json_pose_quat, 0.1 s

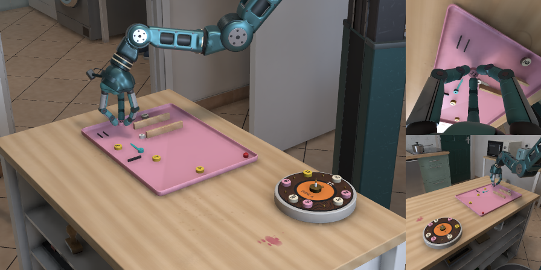R 622 20 55, 0 0 -100, -93 -36 0, 18, tips 0 -16 152, 14 8 152, -17 10 152. Base. Camera 684 1746 860, -15 -88 -45, -98 18 -2
{"arm": {"position": [0.622, 0.020, 0.055], "rotation": [0.002, -0.824, 0.567, 0.001], "gripper": 0.018, "thumb": [0.000, -0.016, 0.152], "index": [0.014, 0.008, 0.152], "middle": [-0.017, 0.010, 0.152]}, "base": [0.000, 0.000, 0.000]}

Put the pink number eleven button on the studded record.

{"arm": {"position": [0.622, 0.020, 0.081], "gripper": 0.003, "thumb": [0.000, -0.013, 0.151], "index": [0.011, 0.007, 0.151], "middle": [-0.013, 0.008, 0.150]}}
